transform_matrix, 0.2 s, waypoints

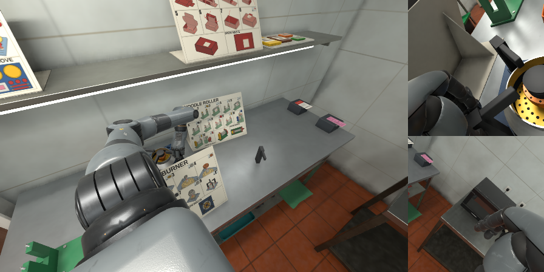R 511 -329 586, 0 0 -100, 100 0 0, 96, tips 17 -13 122, 29 106 123, 6 107 125, -18 107 121. L 308 598 117, 3 -2 -100, 67 74 1, 14, tips 17 -30 123, 25 -60 125, 6 -60 124, -14 -43 57. Base. Head 54 43. Camera 99 69 768, 42 60 -68, 81 -58 0
right matrix: -0.001 1.000 0.000 0.511 1.000 0.001 -0.001 -0.329 -0.001 0.000 -1.000 0.586; gripper: 0.096; thumb: 0.017 -0.013 0.122; index: 0.029 0.106 0.123; middle: 0.006 0.107 0.125; ring: -0.018 0.107 0.121
left matrix: -0.739 0.673 0.029 0.308 0.672 0.740 -0.019 0.598 -0.035 0.006 -0.999 0.117; gripper: 0.014; thumb: 0.017 -0.030 0.123; index: 0.025 -0.060 0.125; middle: 0.006 -0.060 0.124; ring: -0.014 -0.043 0.057
base: 0.000 0.000 0.000
head: 0.951 0.749

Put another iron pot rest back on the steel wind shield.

right matrix: -0.001 1.000 0.000 0.510 1.000 0.001 0.000 -0.330 0.000 0.000 -1.000 0.586
left matrix: -0.739 0.673 0.029 0.307 0.673 0.740 -0.017 0.598 -0.033 0.007 -0.999 0.118; gripper: 0.000; thumb: 0.022 -0.063 0.109; index: 0.023 -0.041 0.116; middle: 0.006 -0.045 0.116; ring: -0.013 -0.043 0.056
